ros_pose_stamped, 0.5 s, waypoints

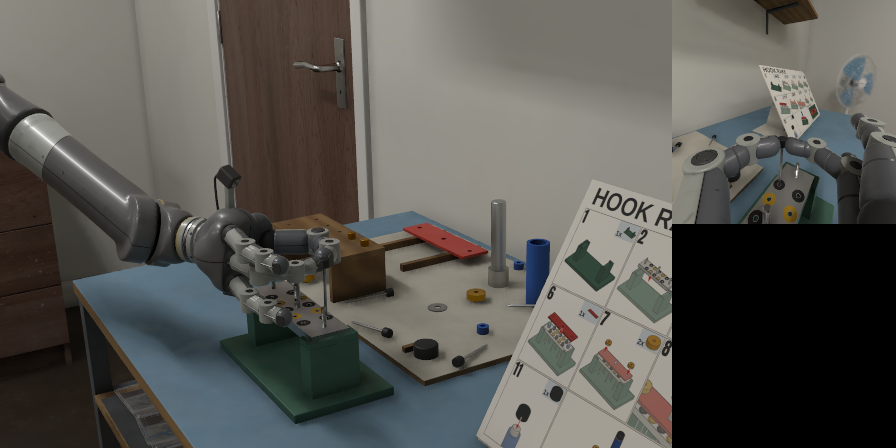R 498 -230 156, 43 -90 -1, -90 -43 1, 5, tips 0 -17 158, 30 95 176, 0 11 160, -30 95 176. Base. Camera -24 -1138 540, 49 82 -31, 85 -53 -5
pose: {position: {x: 0.4980, y: -0.2299, z: 0.1561}, orientation: {x: 0.601, y: -0.376, z: 0.595, w: 0.378}}
gripper: {position: 0.0049}
thumb: {thumb_x: 0.0000, thumb_y: -0.0168, thumb_z: 0.1577}
index: {index_x: 0.0303, index_y: 0.0950, index_z: 0.1759}
middle: {middle_x: 0.0000, middle_y: 0.0114, middle_z: 0.1599}
ring: {ring_x: -0.0303, ring_y: 0.0947, ring_z: 0.1763}
base: {forward: 0.0000, left: 0.0000, turn_left: 0.000}

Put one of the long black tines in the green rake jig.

pose: {position: {x: 0.4993, y: -0.2317, z: 0.1502}, orientation: {x: 0.601, y: -0.377, z: 0.594, w: 0.379}}
gripper: {position: 0.0000}
thumb: {thumb_x: 0.0000, thumb_y: -0.0128, thumb_z: 0.1556}
index: {index_x: 0.0303, index_y: 0.0948, index_z: 0.1760}
middle: {middle_x: 0.0000, middle_y: 0.0062, middle_z: 0.1569}
ring: {ring_x: -0.0303, ring_y: 0.0946, ring_z: 0.1763}
base: {forward: 0.0000, left: 0.0000, turn_left: -0.001}
